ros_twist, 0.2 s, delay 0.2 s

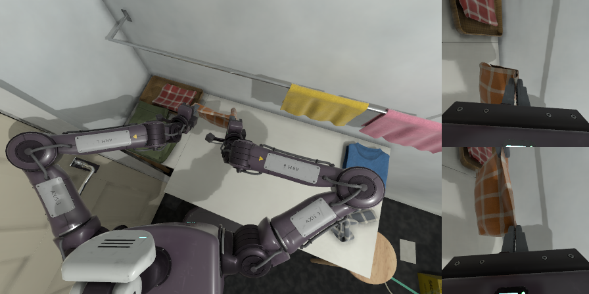R 527 -182 261, 87 4 -50, 49 -23 84, 2. L 596 -30 249, 78 -31 -54, 47 -28 84, 3. Base. Camera 165 -198 988, 32 8 -94, -1 -100 -9

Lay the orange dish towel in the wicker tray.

right_twist: {linear: {x: -0.003, y: -0.002, z: -0.095}, angular: {x: 0.00, y: 0.00, z: 0.00}}
right_gripper: {position: 0.001}
left_twist: {linear: {x: -0.003, y: -0.002, z: -0.096}, angular: {x: 0.00, y: 0.00, z: 0.00}}
left_gripper: {position: 0.000}
cmd_vel: {linear: {x: 0.000, y: 0.000}, angular: {z: 0.00}}
